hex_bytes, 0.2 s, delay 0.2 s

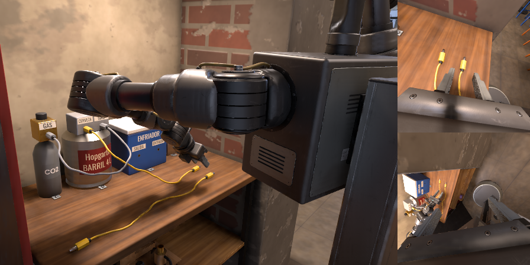R 491 43 1027, -38 92 7, 92 39 -10, 110. L 28 446 1028, 43 72 54, 79 -1 -62, 42. Camera 534, 1 31 95, 100 -5 0

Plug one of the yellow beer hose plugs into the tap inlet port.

8008008008008008000007F780284F7EC801818A69
